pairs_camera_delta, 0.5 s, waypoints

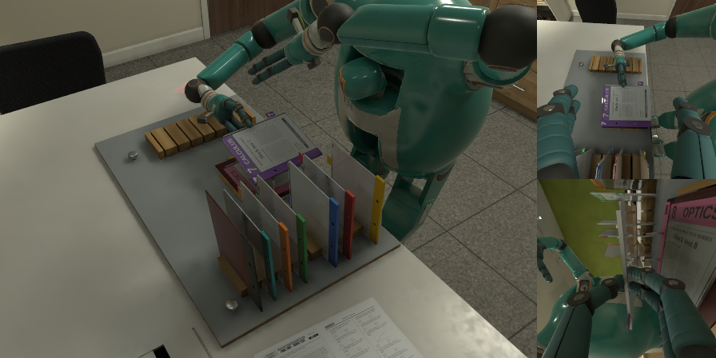R -56 -144 1375, 68 51 -52, 0 71 70, 1, tips 0 -9 145, 12 9 145, -12 9 145. L 34 -252 1115, -38 12 92, 84 -36 40, 126, tips 0 75 145, 12 -74 147, -12 -74 147. Base. Camera 947, 0 -74 -67

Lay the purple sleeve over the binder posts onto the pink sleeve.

R: position x=+0 y=+19 z=+19 rotation rx=-0.5 ry=+0.8 rz=+0.7 thumb thumb_x=+0 thumb_y=+26 thumb_z=-16 index index_x=+0 index_y=-20 index_z=-10 middle middle_x=+0 middle_y=-19 middle_z=-9 | L: position x=+0 y=+0 z=+0 | base forward=+0 left=+0 turn_left=+0.0
